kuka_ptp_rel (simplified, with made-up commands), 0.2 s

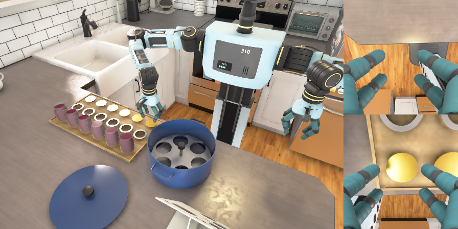R joints 63 80 -75 129 -101 83 -40, 362 -295 73, 0 0 -100, -3 -100 0, 51, tips 19 -34 131, 19 33 131, -19 33 131, -19 -33 131. L joints 120 86 -103 135 -77 101 -43, 330 299 220, 0 0 -100, -5 -100 0, 38, tips 18 27 131, 19 -27 131, -19 -27 131, -19 27 131. Torso joints 787. Base. Camera 1036 180 754, -68 -36 -64, -48 88 1

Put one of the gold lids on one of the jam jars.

R: PTP_REL {A1 -1.81, A2 -0.23, A3 -1.28, A4 -1.05, A5 -2.10, A6 -2.34, A7 -0.44}
R: GRIP(50.8)
L: GRIP(37.8)
